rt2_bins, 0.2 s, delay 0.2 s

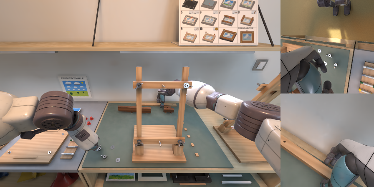R 1012 -172 880, -2 12 -99, 100 9 -1, 53, tips 21 26 153, 33 96 154, 9 104 154. L 573 241 1021, 72 31 -62, 33 64 70, 15, tips 25 -33 133, 26 -83 135, 9 -54 93. Base. Head 0 30. Camera 219 0 1442, 86 0 -50, 0 -100 0

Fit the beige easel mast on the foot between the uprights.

0 127 128 128 123 128 125 161 128 128 128 128 128 128 128 128 128 128 128 128 128 128 128 223 128 128 128 128 128 128 128 128 128 128 128 128 128 128
